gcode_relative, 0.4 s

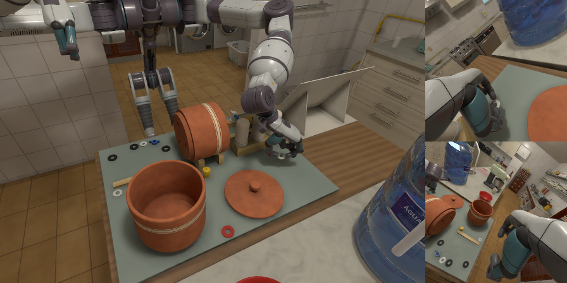R 534 -333 401, 1 -1 -100, 100 0 1, 29, tips 24 24 133, 25 92 135, 9 54 93. L 868 235 66, 0 0 -100, -43 -90 0, 11, tips 24 -35 133, 27 -79 136, 9 -55 82. Base. Camera 1314 -276 656, -68 35 -64, 44 90 2

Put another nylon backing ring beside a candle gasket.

T1 G91 G1 X0.0 Y0.0 Z0.0 A0.0 B0.0 C0.0 S28.6
T2 G91 G1 X-1.5 Y-86.1 Z26.6 A-0.1 B1.5 C-6.8 S0.0
